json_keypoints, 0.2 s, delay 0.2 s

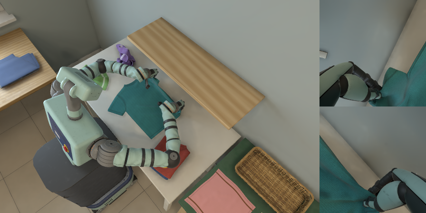R 637 -190 47, 18 0 -98, 98 1 18, 0, tips 12 32 105, 18 40 105, 3 39 106. L 642 86 107, 16 33 -93, -99 7 -14, 0, tips 11 -35 105, 18 -43 106, 3 -39 105. Base. Camera 66 -651 1276, 34 39 -86, 76 -65 0
{"right": {"points": [615.2, -189.8, 165.2, 626.7, -190.2, 45.3, 646.4, -190.0, 48.9], "thumb": [12.0, 31.8, 105.1], "index": [17.7, 39.8, 104.7], "middle": [3.2, 38.5, 105.6]}, "left": {"points": [623.0, 46.2, 219.2, 632.2, 86.4, 106.0, 652.0, 85.1, 108.9], "thumb": [11.5, -34.8, 105.3], "index": [18.4, -43.2, 105.9], "middle": [3.3, -38.6, 105.0]}, "base": [0.0, 0.0, 0.000]}

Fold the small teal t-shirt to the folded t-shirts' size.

{"right": {"points": [595.4, -191.4, 160.8, 618.5, -191.2, 42.6, 637.7, -191.1, 48.1], "thumb": [17.9, 70.0, 82.5], "index": [14.5, 17.3, 90.2], "middle": [5.1, 25.4, 97.1]}, "left": {"points": [590.4, 50.9, 216.8, 606.6, 87.0, 103.1, 626.1, 86.5, 107.5], "thumb": [18.1, -73.5, 82.0], "index": [14.4, -16.5, 90.8], "middle": [4.8, -26.4, 97.3]}, "base": [0.1, 0.0, 0.000]}
